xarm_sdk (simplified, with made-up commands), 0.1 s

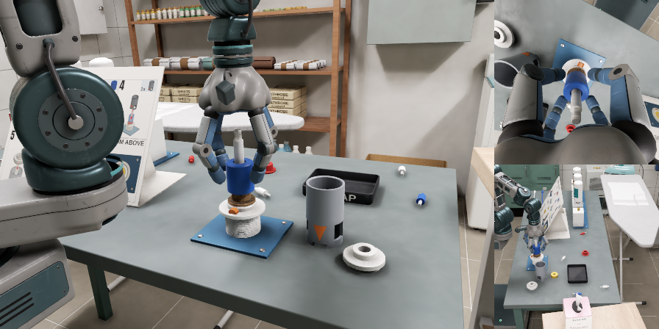R 391 -223 121, 0 0 -100, 36 93 0, 60, tips 0 -40 158, 39 0 158, 0 39 158, -40 0 158. Base. Camera -99 -521 328, 82 47 -33, 48 -87 -5
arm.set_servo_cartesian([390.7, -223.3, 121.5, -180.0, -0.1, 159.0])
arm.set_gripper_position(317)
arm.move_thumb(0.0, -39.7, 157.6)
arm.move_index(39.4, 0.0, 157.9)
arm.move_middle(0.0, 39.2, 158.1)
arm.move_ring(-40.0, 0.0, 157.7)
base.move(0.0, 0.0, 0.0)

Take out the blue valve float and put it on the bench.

arm.set_servo_cartesian([390.7, -223.4, 121.6, -180.0, -0.1, 159.2])
arm.set_gripper_position(196)
arm.move_thumb(0.0, -27.7, 157.6)
arm.move_index(26.4, 0.0, 157.9)
arm.move_middle(0.0, 25.2, 158.1)
arm.move_ring(-27.0, 0.0, 157.7)
base.move(0.2, 0.0, 0.0)
